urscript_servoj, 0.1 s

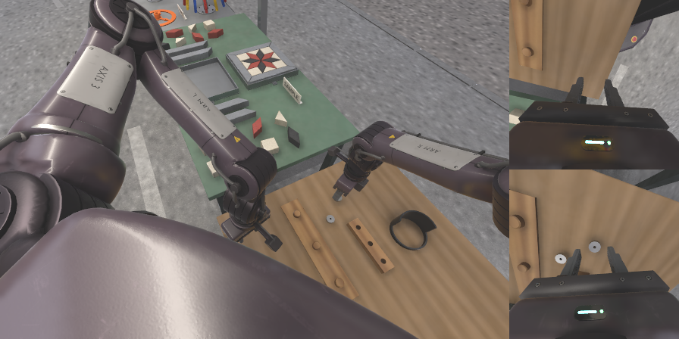R joints 84 3 -128 56 -54 14 -104, 555 -68 59, 0 0 -100, 96 -27 0, 50. L joints 95 33 -128 134 -60 -20 -110, 262 133 139, 0 0 -100, -91 41 0, 40. Torso joints 847. Base. Camera 118 33 743, 47 25 -85, 47 -88 0
servoj([1.4581, 0.0603, -2.2310, 0.9860, -0.9369, 0.2435, -1.8174]) # right
rq_move(140) # right
servoj([1.6661, 0.5745, -2.2353, 2.3386, -1.0504, -0.3497, -1.9173]) # left
rq_move(163) # left
set_torso([0.847])
set_base([0.000, 0.000, 0.0000])

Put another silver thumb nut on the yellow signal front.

servoj([1.4517, 0.0711, -2.2146, 0.9879, -0.9476, 0.2302, -1.9970]) # right
servoj([1.6646, 0.5743, -2.2363, 2.3368, -1.0491, -0.3508, -1.9192]) # left
set_base([0.000, 0.000, -0.0001])
